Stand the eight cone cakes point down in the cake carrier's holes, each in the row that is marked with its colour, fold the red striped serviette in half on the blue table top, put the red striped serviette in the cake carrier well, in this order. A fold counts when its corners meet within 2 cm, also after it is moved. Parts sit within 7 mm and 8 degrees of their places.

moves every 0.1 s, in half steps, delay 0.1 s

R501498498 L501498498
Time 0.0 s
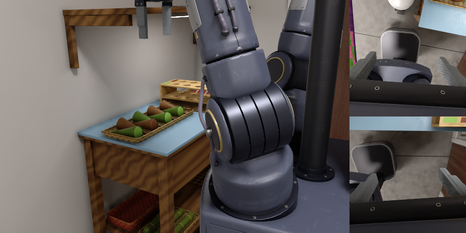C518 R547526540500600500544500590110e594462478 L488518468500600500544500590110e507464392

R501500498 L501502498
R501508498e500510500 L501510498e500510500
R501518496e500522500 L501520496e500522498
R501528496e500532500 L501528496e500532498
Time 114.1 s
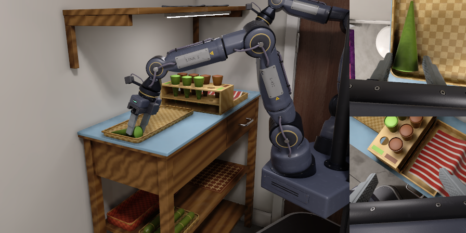C518 R571544614442581493488500599110e677517593 L464599512464593501552519583053e561523505

L513494517517476494500
L511490512520480491500
L508482500518492491500
L506476492515504494500
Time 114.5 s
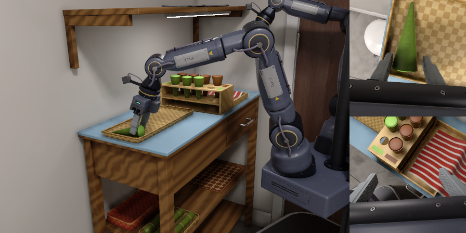C518 R571544614442581493488500599110e677517593 L466598515469595507538506592053e561524505

L504482493
hold
hold
hold
L502502500500502500500
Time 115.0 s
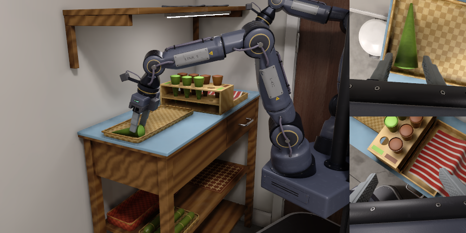C518 R571544614442581493488500599110e677517593 L467596514471595513541500591053e561524505

L501506498
L500512498
L498516500500502500497
L498514500
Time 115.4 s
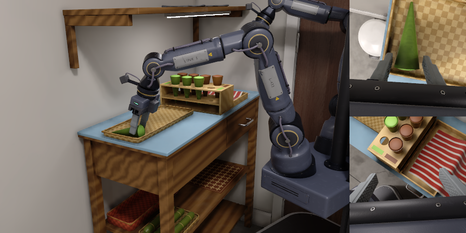C518 R571544614442581493488500599110e677517593 L466598514471595513542500591053e560524505

L500510500
hold
L502502501500500500497
hold
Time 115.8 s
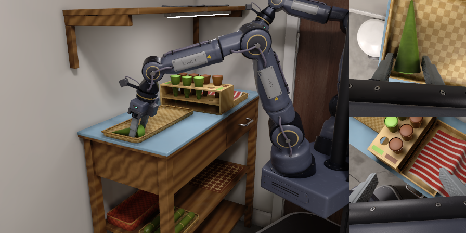C518 R571544614442581493488500599110e677517593 L466600514471595513542500591047e559525505

L502498501500500500497
hold
hold
hold
L502498500500500502497
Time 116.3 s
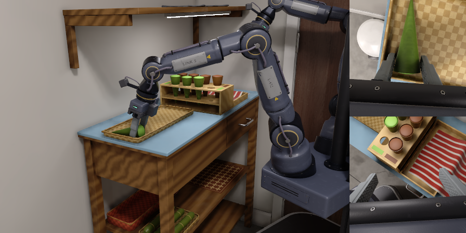C518 R571544614442581493488500599110e677517593 L466600514471595513542500591044e558525506

L502498500500500502496
L502498500500500500509
L502498500500500500497
hold
